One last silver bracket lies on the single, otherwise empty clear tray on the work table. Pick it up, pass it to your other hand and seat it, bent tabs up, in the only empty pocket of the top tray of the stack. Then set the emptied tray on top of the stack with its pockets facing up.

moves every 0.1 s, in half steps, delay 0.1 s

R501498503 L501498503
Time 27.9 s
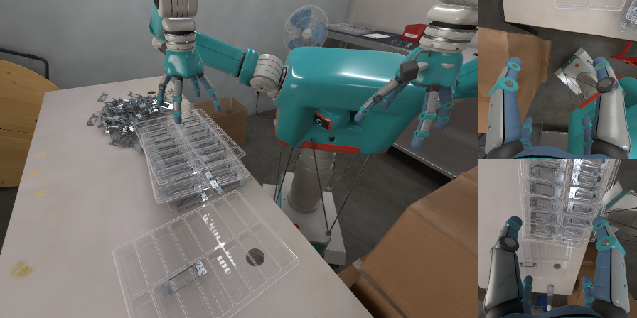C540 R470565375500600500599500485126t500427623i572500623m500572623r428500623e449539438 L577554343500600500401500515126t500573623i573500623m500427623r427500623e647515356

E509495
E529485
R500496500 L500496500 E549475
E553472
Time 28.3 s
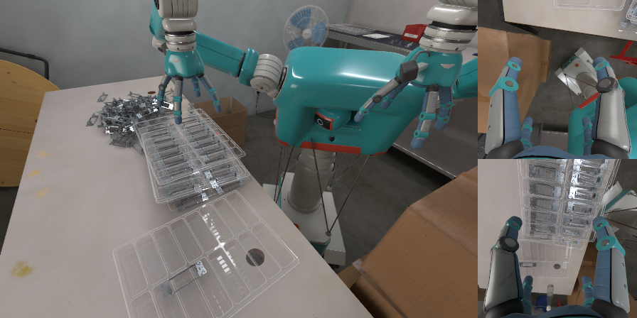C540 R470565375500600500599500485126t500427623i572500623m500572623r428500623e449539438 L577554343500600500401500515126t500573623i573500623m500427623r427500623e647515356

E538480
R500498503
hold
hold
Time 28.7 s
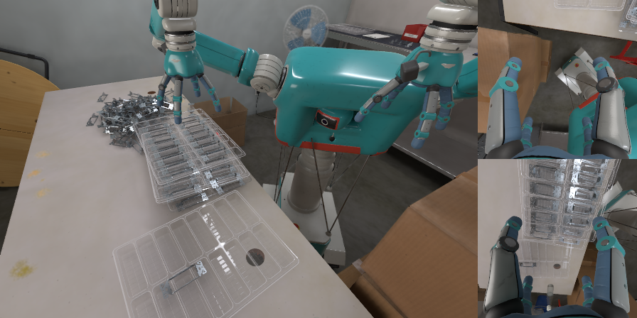C540 R470565375500600500599500485126t500427623i572500623m500572623r428500623e449539438 L577554343500600500401500515126t500573623i573500623m500427623r427500623e647515356

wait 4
Ri505500498r495500498
Ri512500494r488500494
Ri517500491r483500491
Ri513500493r487500493
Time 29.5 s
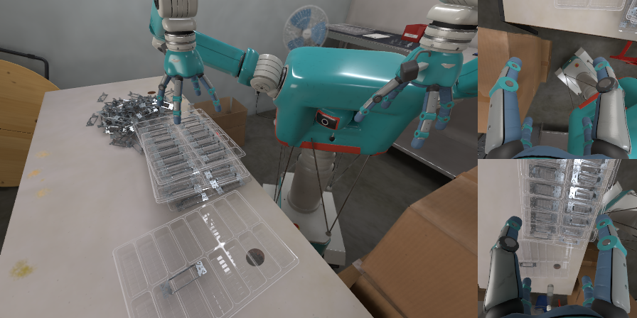C540 R470565375500600500599500485126t500427623i582500619m500572623r418500619e449539438 L577554343500600500401500515126t500573623i573500623m500427623r427500623e647515356

Ri511500492r489500492
hold
Ri506500495r494500495
Ri506500495r494500495
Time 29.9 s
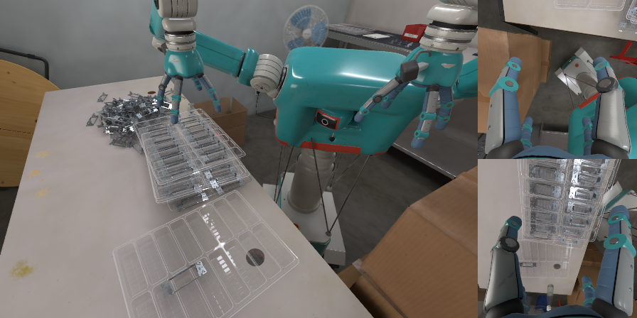C540 R470565375500600500599500485126t500427623i591500612m500572623r409500612e449539438 L577554343500600500401500515126t500573623i573500623m500427623r427500623e647515356

hold
Ri502500498r498500498 Li504500498r496500498
Li512500494r488500494
Li515500492r485500492
Li516500491r484500491
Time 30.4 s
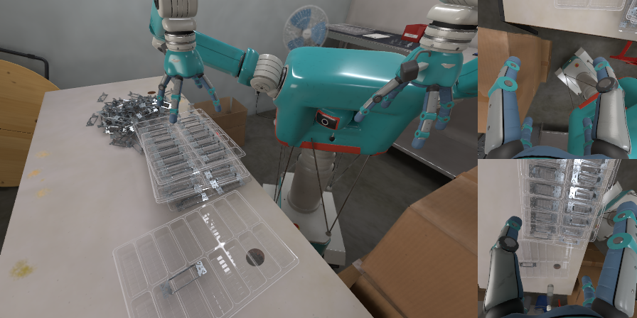C540 R470565375500600500599500485126t500427623i596500609m500572623r404500609e449539438 L577554343500600500401500515126t500573623i576500622m500427623r424500622e647515356

Li513500491r487500491
Li510500492r490500492
hold
hold
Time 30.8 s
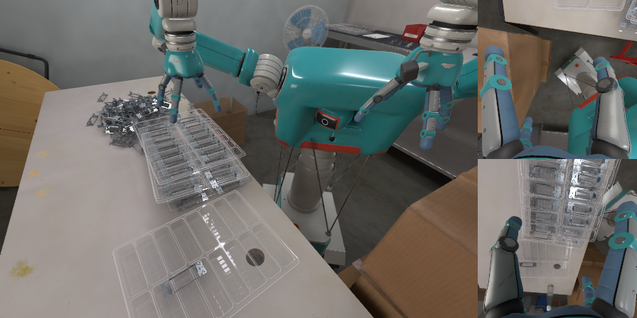C540 R470565375500600500599500485126t500427623i596500608m500572623r404500608e449539438 L577554343500600500401500515126t500573623i593500611m500427623r407500611e647515356

R497500495500498500500t500505500m500495500 L499498504500494503500t500495500m500505500
R493506483500494500500t500512500m500488500 L498498506502486504500t500488500m500512500
R486518464497488500500t500512500 L498496509504470511500t500488500m500512500
R478530446497482500500t500510499m500490499 L495496512504454517500t500490500m500511500
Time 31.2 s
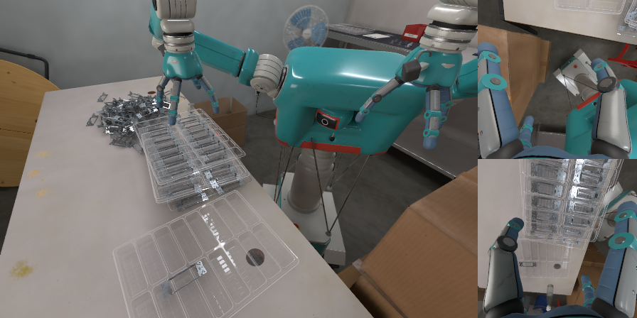C540 R470566373500600500599500487121t500432624i596500608m500567624r404500608e450539437 L577554344498600501401498510122t500568624i596500608m500432624r404500608e648515356

R471540430497476500500t500507500m500490500 L495498514506440521500t500493500m500511500
R468546418496472499500t500505500m500489500 L493498517506432524500t500495500m500511500
R465548413494472500500t500505500m500488500 L493498517503434524500t500495500m500511500
R463550412494472500500t500506500m500489500e517484438 L494496516498444520500t500495500m500511500e532476521
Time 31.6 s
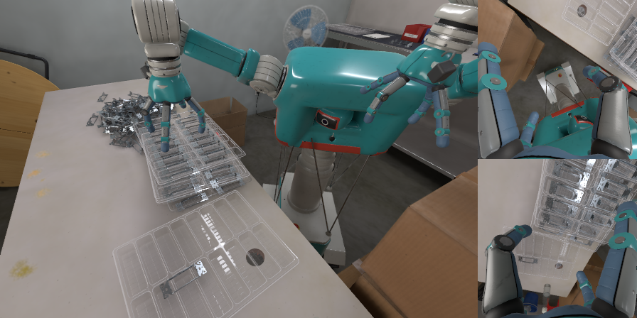C540 R464574359500600499600500504097t500444623i596500608m500554623r404500608e451536429 L575554346483599500406484469096t500556624i596500608m500446624r404500608e655513357

R465550413494470500500t500507500m500490500e520488432 L496496510499464513500t500493500m500511500e520480520
R465548413493470499500t500508500m500495500e522496426 L498498506499480507500t500492500m500512500e511490509
R465550410494470498500t500508500m500496500 L499498502500490503500t500492500m500512500
R465548410496470499500t500508500 Lt500492500m500512500
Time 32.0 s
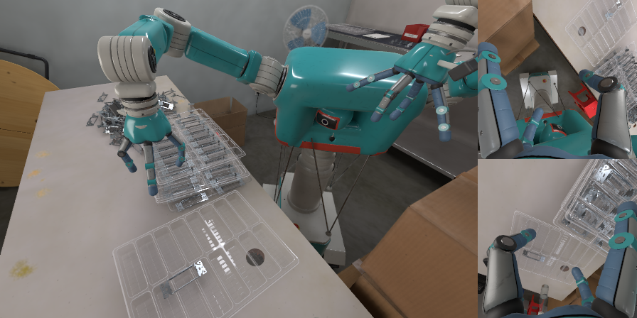C540 R455587337502600495596500529077t500453623i596500608m500543623r404500608e457534409 L574554348473596493423474442074t500548624i596500608m500460624r404500608e660509360

R465548413494472500500t500499500i500500501m500493499r500500501 L500498503t500493500m500513500
R466550414494472500500t500508499i497500503m500482496r503500503 Lt500488500m500513500
R471552424496474499500t500503499i500500501m500496499r500500501 Lt500488500m500513500
R476554436496478499500t500503500m500505501 Lt500487499m500506499
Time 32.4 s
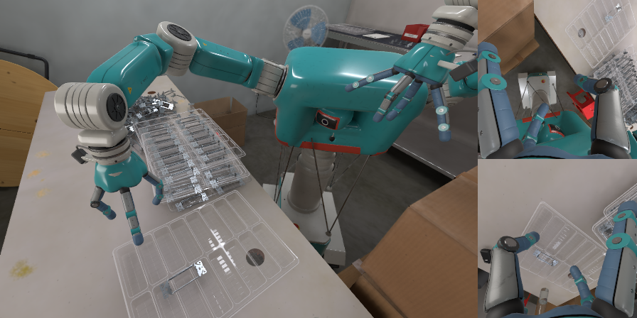C540 R448597320503600494589500546066t500457623i596500608m500536622r404500608e462540394 L574554348473596493423474441053t500539624i596500608m500473624r404500608e660509360

R483560456496486499500m500510502 Lt500487499m500507499
R490562472497494500500 Lt500487500
R493556483i501500499r499500499 Lt500497499m500505498
R498546490 Lt500492496i497500503m500516493r503500503
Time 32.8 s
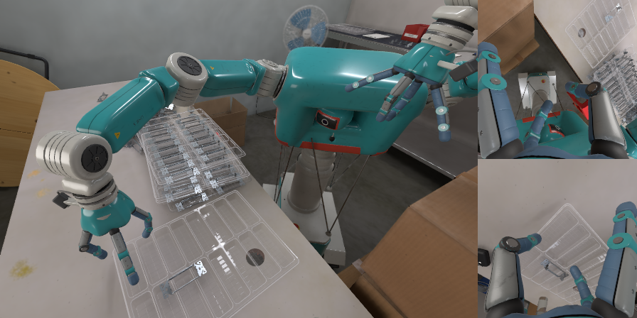C540 R444611309505600493583500556067t500460623i596500609m500540623r404500609e469553380 L574554348473596493423475442028t500523623i596500608m500481623r404500608e660509360

R500530494 Lt500497500i500500501m500501500r500500501
R500516500 Lt500490497i498500502m500509496r502500502
R500504500 Lt500486494i497500503m500515491r503500503
Lt500502501i501500499m500497502r499500499
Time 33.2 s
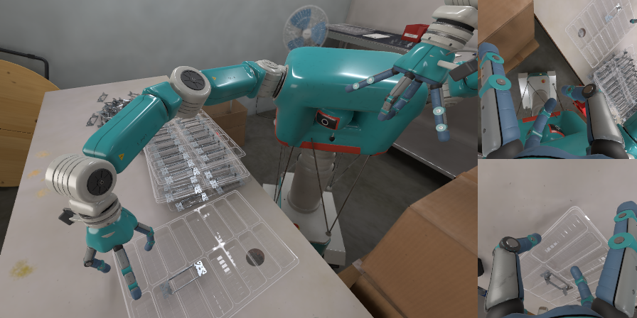C540 R444619308505600493583500556068t500459623i596500608m500541623r404500608e470558378 L574554348473596493423475442014t500517622i595500610m500489620r405500610e660509360

Lt500499500i501500499m500502500r499500499
Lt500508505i503500497m500486507r497500497
hold
hold
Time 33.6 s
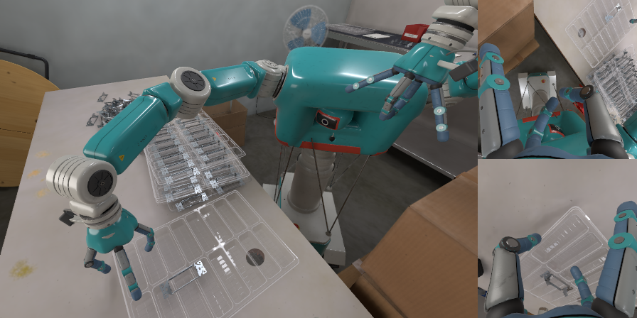C540 R443619308505600493583500556068t500459623i596500608m500541623r404500608e470558378 L574554348473596493423475442011t500514622i595500609m500490621r405500609e660509360

R500494503 L500496503t500501501
L502494504
R500494503
hold
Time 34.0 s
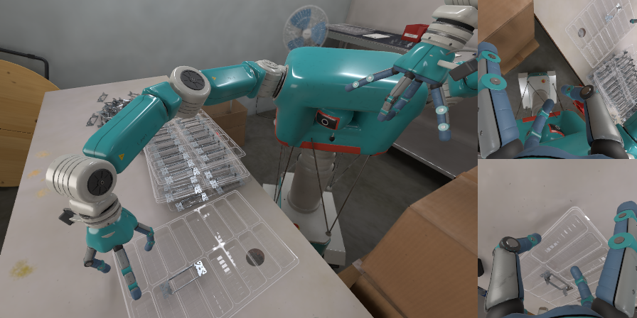C540 R443619308505600493583500556068t500459623i596500608m500541623r404500608e470558378 L574554349473596493423475442020t500517623i596500608m500483623r404500608e660509360

hold
R502500501
R500506500
R497516500
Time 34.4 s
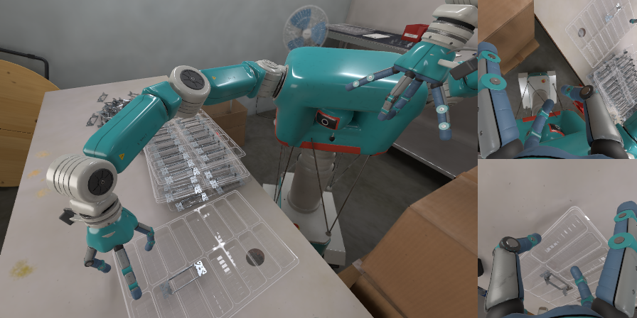C540 R443619308505600493583500556068t500459623i596500608m500541623r404500608e470558378 L574554349473596493423475442020t500517623i596500608m500483623r404500608e660509360

R498524499
R500530500
R500530500
R499526502
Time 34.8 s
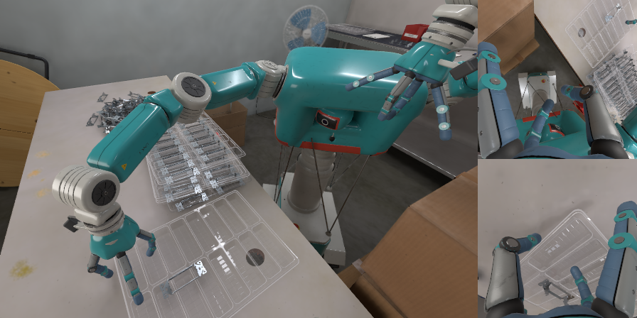C540 R443625308505600493583500556068t500459623i596500608m500541623r404500608e470561377 L574554349473596493423475442020t500517623i596500608m500483623r404500608e660509360

R500520500
R500514503
R502506501
hold
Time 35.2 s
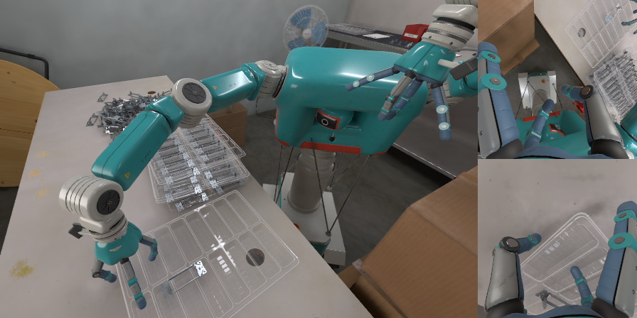C540 R443630308505600493583500556068t500459623i596500608m500541623r404500608e471564376 L574554349473596493423475442020t500517623i596500608m500483623r404500608e660509360

hold
R499496502
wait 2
Rt500504500m500496500
Rt500505500m500495500
Rt500505500m500495500
Rt500505500m500495500
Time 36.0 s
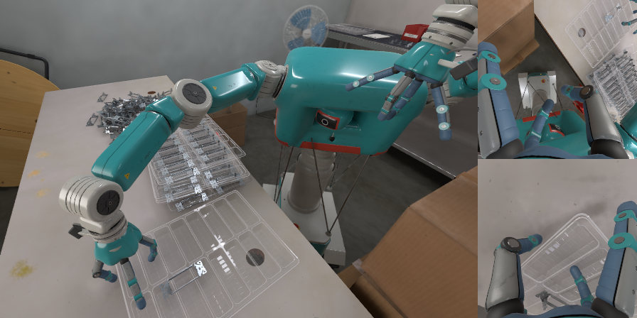C540 R443630307505600493583500556063t500462623i596500608m500538623r404500608e471565376 L574554349473596493423475442020t500517623i596500608m500483623r404500608e660509360

Rt500505500m500495500
Rt500505500m500495500
Rt500505500m500495500
Rt500505500m500495500
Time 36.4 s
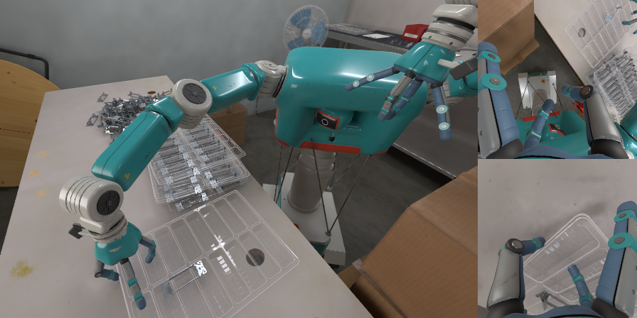C540 R443630307505600493583500556052t500468623i596500608m500533623r404500608e471565376 L574554349473596493423475442020t500517623i596500608m500483623r404500608e660509360

Rt500506500m500495500
Rt500502499m500496499
Rt500506498i498500502m500490497r502500502
Rt500509496i495500504m500484494r505500504
Rt500511496m500484494
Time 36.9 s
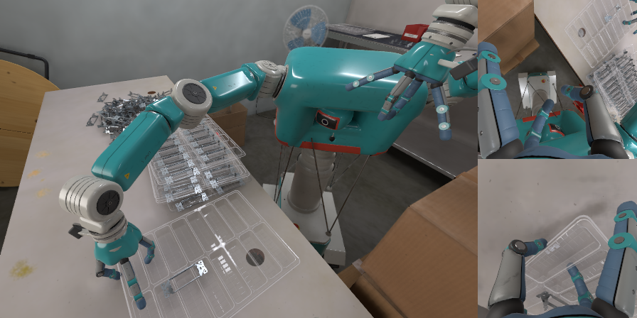C540 R443630307505600493583500556046t500471623i596500609m500530623r404500609e471565376 L574554349473596493423475442020t500517623i596500608m500483623r404500608e660509360

Rt500512496i495500504m500484495r505500504
Ri495500504r505500504
Ri495500504r505500504
Ri494500504r506500504
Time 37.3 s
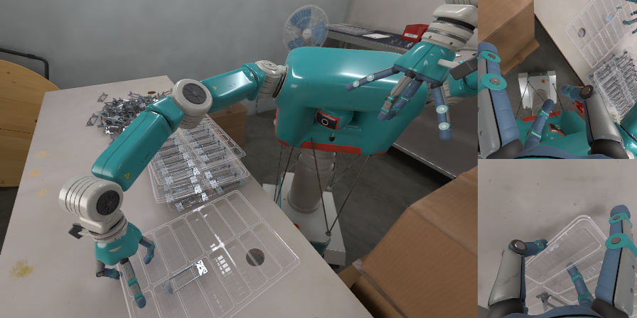C540 R443630307505600493583500556044t500472623i590500613m500529623r410500613e471565376 L574554349473596493423475442020t500517623i596500608m500483623r404500608e660509360

Ri494500504r506500504
R503496500i494500504r506500504
R504496498i494500503r506500503
R504496498i494500503r506500503 Le499508492
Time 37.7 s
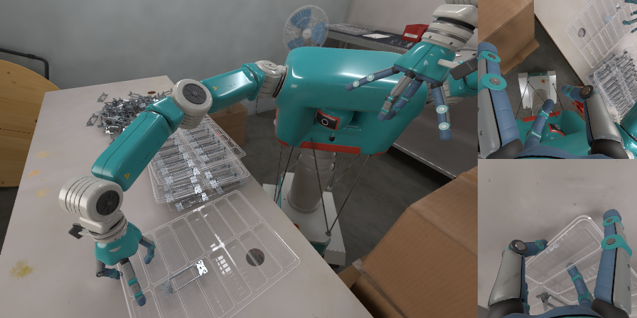C540 R443630307505600493583500556044t500472623i584500618m500529623r416500618e471565376 L574554349473596493423475442020t500517623i596500608m500483623r404500608e660509360

Le499518483
Ri495500502r505500502 Le500522479
R507498498 L497502500
R517496493 L492508501
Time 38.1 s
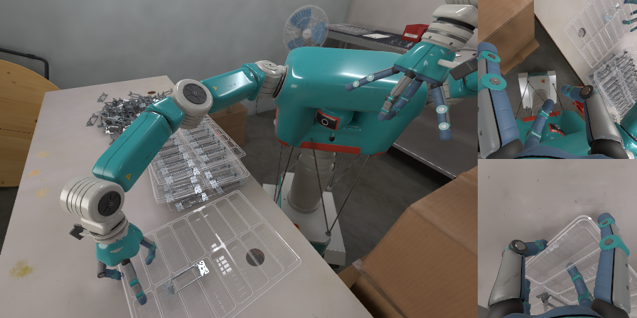C540 R444630307505600493583500556044t500472623i578500621m500529623r422500621e471565376 L574554349473596493423475442020t500517623i596500608m500483623r404500608e660512358

R529496494 L483526498
R542496497 L471544493
R554496508 L457562491
R562496520e480450525 L446576492
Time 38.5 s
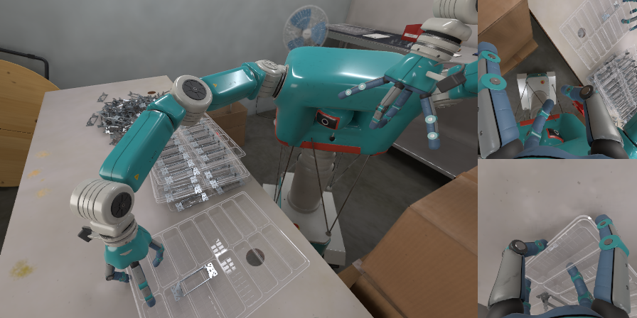C540 R450630306505600493583500557044t500472623i576500621m500529623r424500621e470562377 L570560348474596493423475442020t500517623i596500608m500483623r404500608e657515355

R568496528500500500500e481452531 L443584489
R573496535e484458531 L442586487
R573496538 L442586481
R572496539 L446580476
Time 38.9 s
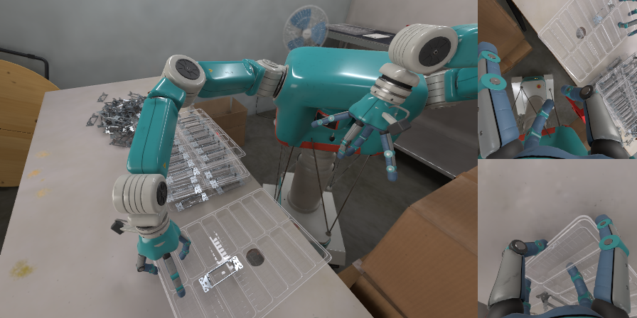C540 R464630311505600493583500556044t500472623i576500621m500529623r424500621e466552383 L558578345474596494423475442020t500517623i596500608m500483623r404500608e645522351

R572496539500498500500 L451574470
R570498538 L458570463
R570496538 L461568460
R570496538502498501500 L462564461
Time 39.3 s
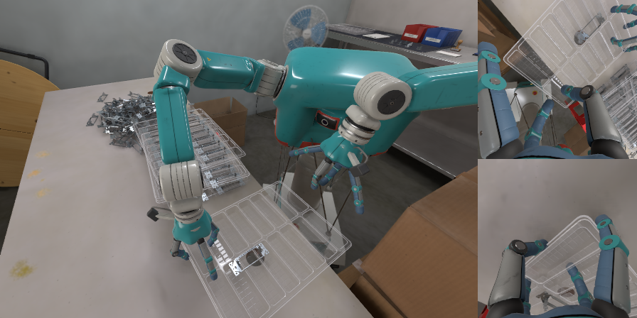C540 R480630319505600492582500557044t500472623i576500621m500529623r424500621e465545387 L547595338474596494423475442020t500517623i596500608m500483623r404500608e633533348

R562496536 L465556467
R551498529 L470550471
R535498520 L473542476
R522498511 L478530483
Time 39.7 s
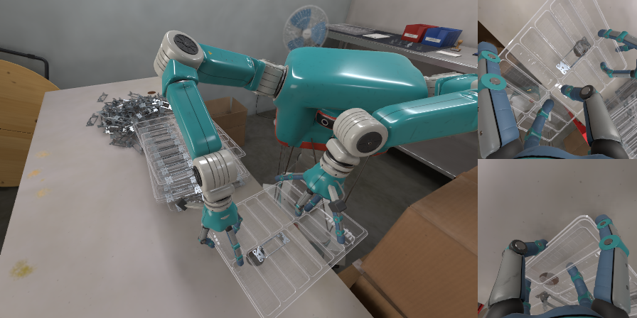C540 R494630327505600493582500558043t500472623i576500621m500529623r424500621e466541388 L539610330473596494423475442020t500517623i596500608m500483623r404500608e622547348

R510498506 L487518491e484530500
L493508496e497524497
L497504497
hold
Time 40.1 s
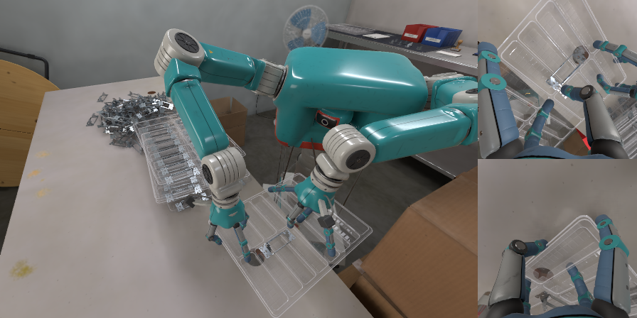C540 R496630328505600493582500558043t500472623i576500621m500529623r424500621e466541388 L536614328473596493423474442020t500517623i596500608m500483623r404500608e620552348

hold
R500496500
Rt500509497m500485495
Rt500504499m500493498r501500500 L499498502
Rt500499500m500501500r501500500 L497502500e498512499
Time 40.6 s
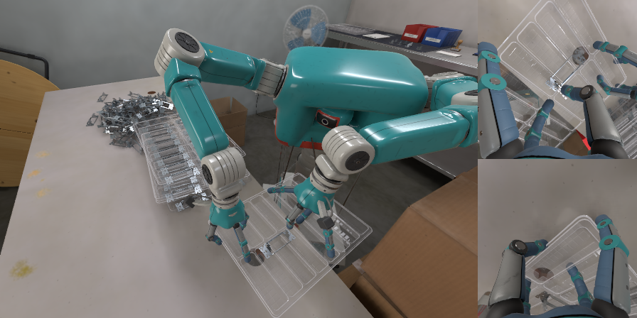C540 R496630328505600493582500558043t500472623i576500621m500529623r424500621e466541388 L536614328473596493423474442020t500517623i596500608m500483623r404500608e620552348

Rt500498500m500502500r500500501 L496510499e496518499
Rt500497500m500503500r500500501 L493516499e493528499
Rt500497500m500504500r500500501 L491522498e492532501
Rt500491500i508500496m500509500r493500496 L491526498e492538501
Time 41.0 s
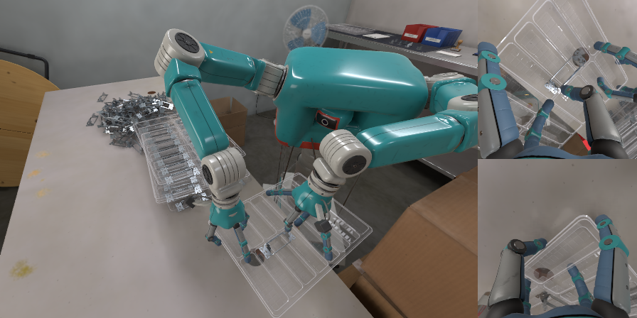C540 R496630327505600493582500558049t500470623i575500622m500532623r423500621e466541388 L535617327473596493423474442020t500517623i596500608m500483623r404500608e619556348

Rt500491500i512500494r490500494 L493524499e494534500
Ri515500491r489500493 L497520500e496528499
Ri513500491r489500493 L498512499
Ri510500493m500501500r490500493 L499506502
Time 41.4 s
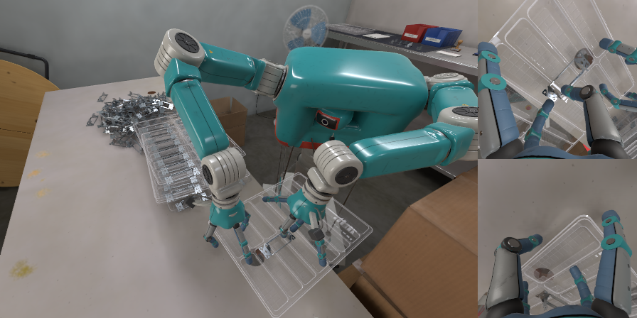C540 R496630327505600493582500558065t500461623i585500617m500539623r415500617e466541388 L533622326473596493423474442020t500517623i596500608m500483623r404500608e618562348

Rr492500494 L499502502
Ri504500497
hold
hold
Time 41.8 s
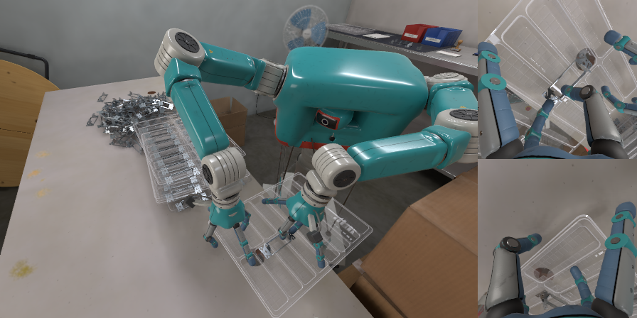C540 R496630327505600493582500558067t500460623i596500609m500540623r405500609e466541388 L533624326473596493423474442020t500517623i596500608m500483623r404500608e617564348

R500494503r499500499 Lt500494500m500505500
R500490503
R500482500 Lt500494500m500505500
R500474500 Lt500494500m500505500
R502464501r498500498 Lt500494500m500505500
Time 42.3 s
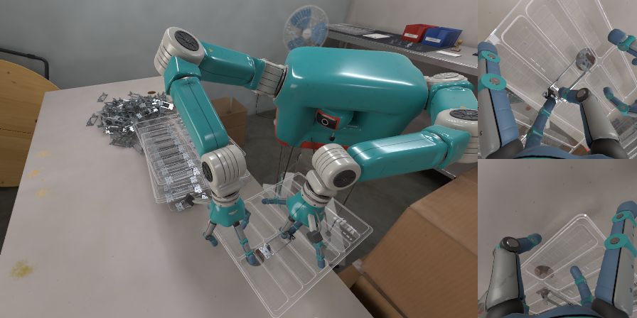C540 R496627327505600493582500558067t500460623i596500609m500540623r405500610e466540388 L533624326473596493423474442010t500511624i596500608m500488623r404500608e617564348

R502460501 Lt500494500m500505500
R502460501 Lt500495500m500506500
R499464502 Lm500506500
R499474502 Lt500497498m500504498
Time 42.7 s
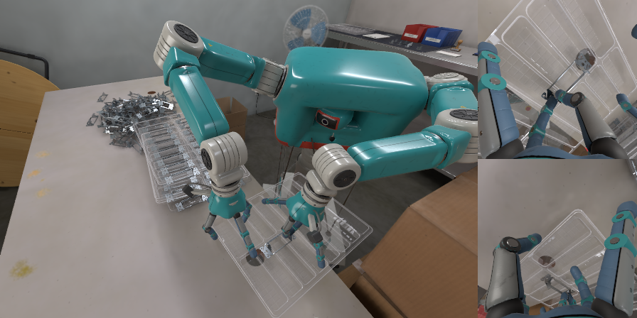C540 R496620327505600493582500558067t500460623i596500609m500540623r405500610e465537391 L533624326473596493423474442000t500505624i596500608m500492624r404500608e617564348

R500484500 Lt500492495i497500503m500510493r503500503
R502492501 Lt500488492i495500504m500516489r505500504
Lt500488492i495500504m500516489r505500504
R500496503 Lt500488493i495500504m500516490r505500504
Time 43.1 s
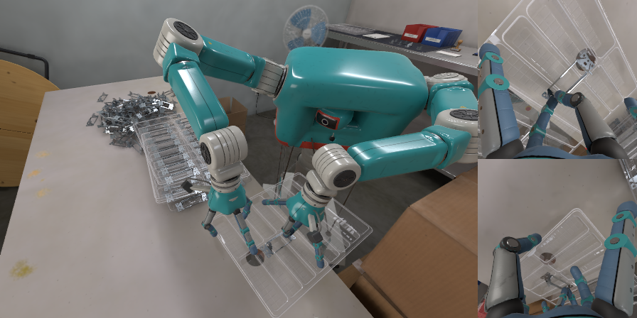C540 R496617327505600493582500558067t500460623i596500609m500540623r405500610e465536392 L533624326473596493423474442000t500504623i593500611m500494623r407500611e617564348

Li495500504r505500504
Li495500504r505500504
Li494500504r506500504
Li494500504r506500504
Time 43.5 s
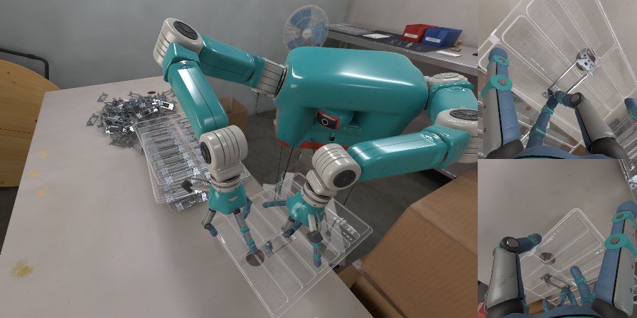C540 R496617328505600493582500558067t500460623i596500609m500540623r405500610e465536392 L533624326473596493423474442000t500503623i588500615m500494623r412500615e617564348

Li494500504r506500504
Rt500504500m500496500r499500499 Li494500503r506500503
Rt500512500m500488500 L502492501
Rt500512500m500488500 L503486503
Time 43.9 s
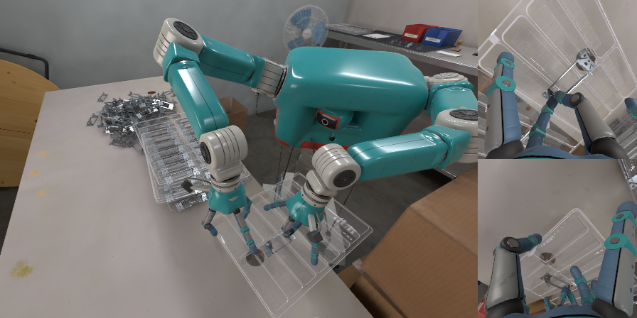C540 R496617328505600493582500558064t500462623i596500609m500539623r405500610e465536392 L533624326473596493423474442000t500503623i581500619m500494623r419500619e617564348

Rt500513500m500488500 L508474507i496500502r504500502
R502494501498500499500t500513500m500488500 L512462511
R509490502497498497500t500511500m500488500 L520456517500502500500
R517482505495498493500t500504498m500494498 L529454525498504499500
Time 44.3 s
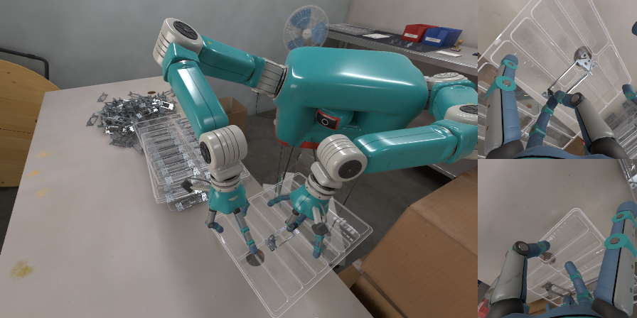C540 R497617328506600492582500558033t500478624i596500609m500525624r406500610e465536392 L535618328473596493423474442000t500503623i577500621m500494623r423500621e620560347

R526472507494498489500t500503500m500497500 L540456533498506499500
R533466511492496485500t500503499m500497499e494488519 L545460540498506499500
R539460510490496484500t500507498i498500501m500491497r500500499 L550462544498508499500
R542458510490496484500t500501500i500500499m500499500r498500498 L550464544498508499500
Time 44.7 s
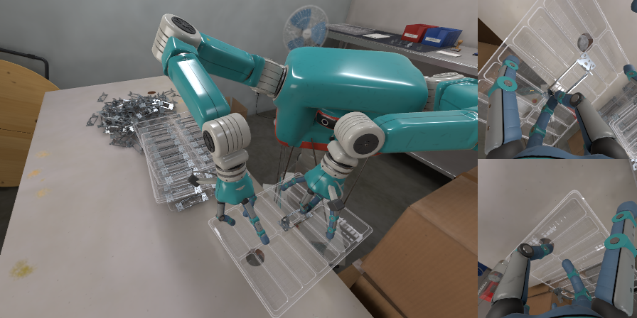C540 R504610329516598487580495560020t500484622i596500609m500518622r406500610e463534396 L545609336474596493420474446000t500503623i576500622m500494623r424500622e632551343

R543456511489496482500t500503499i499500500m500494498r499500499 L545470540498508499500
R543456511489494482500t500497502i502500499m500502502r497500497 L539476534498506499500
R543458511489494482500t500501499i501500500m500497499r497500498 L526482522498504499500
R543458511489496482500t500498501m500502502r497500497 L515488513
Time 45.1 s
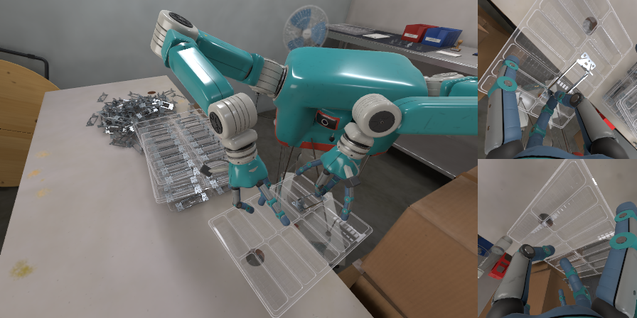C540 R513602331528594481577491563017t500485623i596500608m500515622r407500611e462533400 L553604343474596493417474450000t500503623i576500622m500494623r424500622e638547341

R543460511490496484500r497500497
R542462513490496484500
R541470514492496488500
R538482515495498490500 L500496503
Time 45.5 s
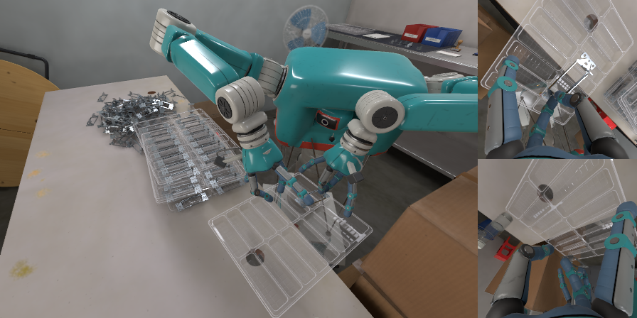C540 R522594333539588475574486566019t500484623i596500609m500516623r404500609e460533403 L554603344474596493417474451000t500503623i576500622m500494623r424500622e640546341

R536492516497498495500
R534500519i500500499
R529504518498500499500
R524504516
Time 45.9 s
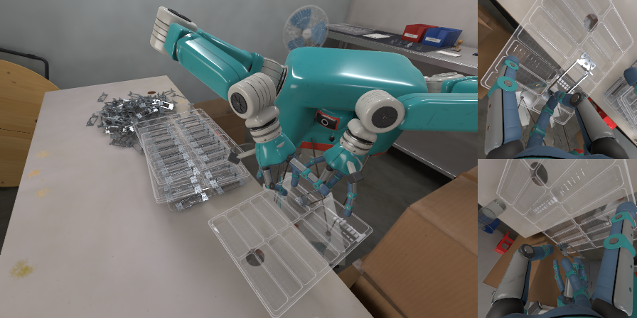C540 R530593336542586473572485568019t500484623i595500610m500516623r404500608e461532403 L554603344474596493417474451000t500503623i576500622m500494623r424500622e640546341

R515502510
R509500505i502500498
Ri502500498
Ri502500498
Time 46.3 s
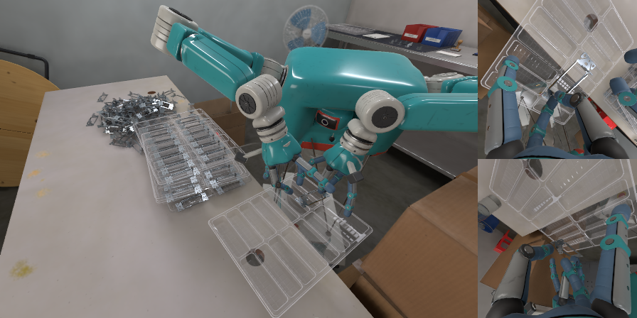C540 R533594338543586473572485567019t500484623i592500612m500516623r404500608e461531402 L554603344474596493417474451000t500503623i576500622m500494623r424500622e640546341

Ri502500498
Ri502500498
R500498503i502500498
R504498501500498503500
R510498501501498508500
R517500499501496514500i504500497e525478477
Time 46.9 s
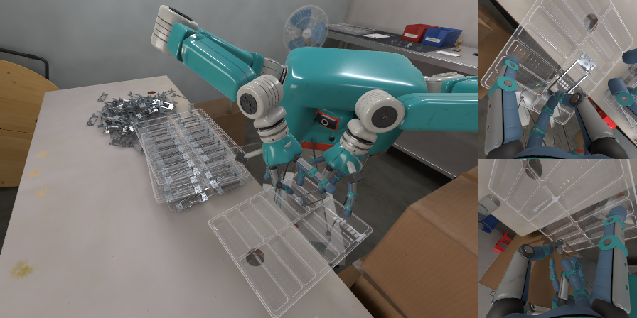C540 R533595338542587474572486568019t500484623i590500614m500516623r404500608e462531402 L554603344474596493417474451000t500503623i576500622m500494623r424500622e640546341

R523506499501492517500e535474469
R525510498502494515500e533480468
R523516499501496511500i503500497
R517516499i503500497
